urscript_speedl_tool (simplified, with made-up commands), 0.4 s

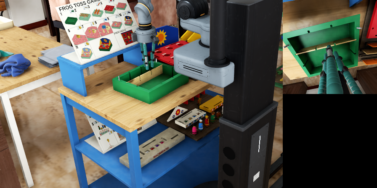R -21 712 1677, 0 100 1, 25 -1 97, 28. Base. Camera 816, -4 46 89, 100 8 0

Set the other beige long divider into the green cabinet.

speedl(in_tool([-0.157, 0.137, -0.043, 0.00, 0.01, 0.09]), a=5)
rq_move(199)
set_base([0.000, 0.000, 0.000])
